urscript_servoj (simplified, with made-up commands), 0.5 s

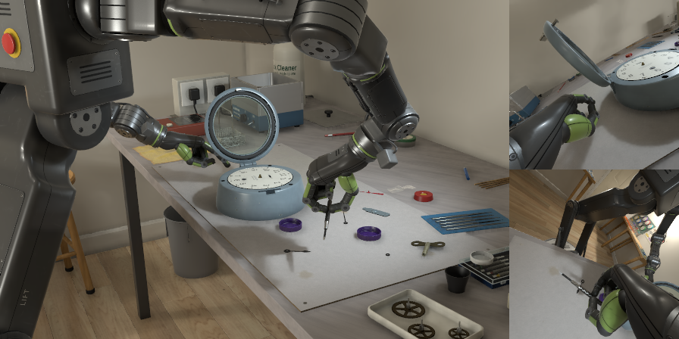R joints 83 81 -123 88 -45 68 37, 292 -413 85, 14 16 -98, -54 84 5, 0, tips 19 37 106, 19 52 108, 7 45 63, -10 43 56, -22 42 51. L joints 37 40 -80 98 1 -24 69, 449 42 26, 15 -34 -93, -83 47 -31, 0, tips 33 -78 94, 29 -110 122, 5 -40 64, -10 -38 59, -22 -37 54. Torso joints 473. Base. Camera -638 -989 554, 74 59 -33, 61 -79 -4
right: servoj([1.4560, 1.4113, -2.1451, 1.5326, -0.7885, 1.1897, 0.6396])
right: rq_move(255)
right: set_thumb([0.019, 0.037, 0.106])
right: set_index([0.019, 0.052, 0.108])
right: set_middle([0.007, 0.045, 0.063])
right: set_ring([-0.010, 0.043, 0.056])
right: set_little([-0.022, 0.042, 0.051])
left: servoj([0.6537, 0.6930, -1.4034, 1.7104, 0.0183, -0.4162, 1.1958])
left: rq_move(255)
left: set_thumb([0.033, -0.078, 0.094])
left: set_index([0.029, -0.110, 0.122])
left: set_middle([0.005, -0.040, 0.064])
left: set_ring([-0.010, -0.038, 0.059])
left: set_little([-0.022, -0.037, 0.054])
set_torso([0.473])
set_base([0.000, 0.000, 0.0000])

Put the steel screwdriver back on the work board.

right: servoj([1.2719, 1.2632, -2.1188, 1.2041, -0.7882, 1.3050, 0.6640])
right: set_thumb([0.019, 0.049, 0.100])
right: set_index([0.022, 0.037, 0.095])
right: set_middle([0.007, 0.046, 0.063])
right: set_ring([-0.011, 0.042, 0.056])
right: set_little([-0.021, 0.041, 0.052])
left: servoj([0.6537, 0.6944, -1.4031, 1.7127, 0.0180, -0.4169, 1.1959])
left: set_middle([0.005, -0.039, 0.065])
left: set_little([-0.022, -0.037, 0.055])
set_base([0.000, 0.000, -0.0001])
